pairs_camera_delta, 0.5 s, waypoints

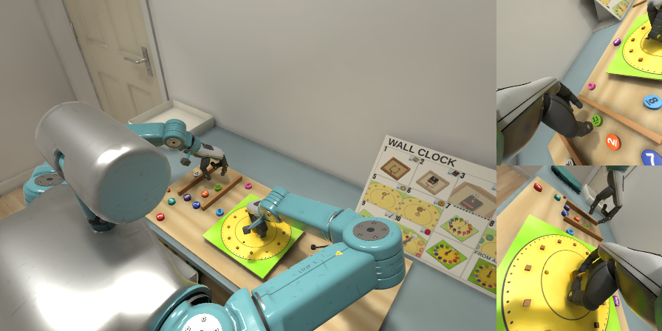R 27 193 974, 5 78 62, -37 -56 74, 9, tips 17 30 107, 18 63 108, 6 45 63. L -112 32 1119, 4 78 63, -90 30 -31, 21, tips 15 -22 124, 15 -72 126, 6 -44 74. Base. Camera 801, -4 -78 -62

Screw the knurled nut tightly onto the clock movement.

R: position x=+0 y=+2 z=+0 rotation rx=+2.8 ry=+39.1 rz=+30.9 grip=-9 thumb thumb_x=+4 thumb_y=+17 thumb_z=-10 index index_x=+4 index_y=-17 index_z=-10 middle middle_x=+0 middle_y=+0 middle_z=+0 | L: position x=+0 y=+0 z=+0 grip=-1 thumb thumb_x=+0 thumb_y=+1 thumb_z=+0 index index_x=+0 index_y=-1 index_z=-1 middle middle_x=+0 middle_y=+0 middle_z=+0 | base forward=+0 left=+0 turn_left=+0.0
